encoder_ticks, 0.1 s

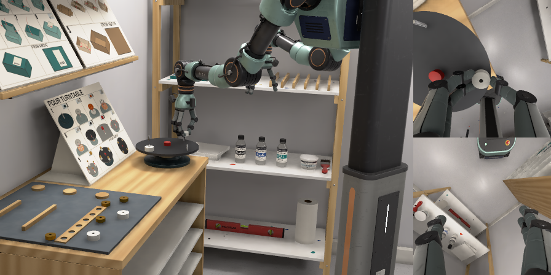R joints 36 -7 73 -6 -109 -88, 594 -182 227, 0 0 -100, 0 100 0, 126, tips 0 -75 146, 12 74 147, -12 74 147. L joints 31 -2 59 -2 -89 100, 578 221 96, 0 0 -100, 15 -99 0, 22, tips 0 20 145, 12 -21 147, -12 -18 146. Torso joints 936. Base. Camera -1066 1407 595, 76 -60 -25, -61 -79 3
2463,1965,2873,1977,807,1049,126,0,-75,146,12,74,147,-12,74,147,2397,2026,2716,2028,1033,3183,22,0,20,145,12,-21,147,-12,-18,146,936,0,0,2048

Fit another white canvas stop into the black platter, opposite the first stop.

2463,1965,2873,1977,807,1049,126,0,-75,146,12,74,147,-12,74,147,2400,2027,2703,2029,1043,3184,7,0,3,139,12,-5,141,-12,-6,142,936,0,0,2048
